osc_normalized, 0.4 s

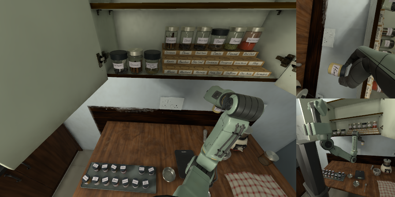R 656 -130 641, 67 -48 -57, 59 81 1, 26, tips 20 24 149, 20 85 150, 8 54 76, -14 51 68. Base. Head 24 38. Camera 109 35 1004, 72 32 -62, 40 -92 0

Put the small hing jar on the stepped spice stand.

[0.163, -0.309, 0.469, 0.003, -0.021, 0.064, 0.81, 0.000, 0.000, 0.000, 0.000, 0.000, 0.000, 0.000, 0.000, 0.000, 0.000, 0.000, 0.000, 0.000, 0.000, 0.000, 0.000, 0.000]
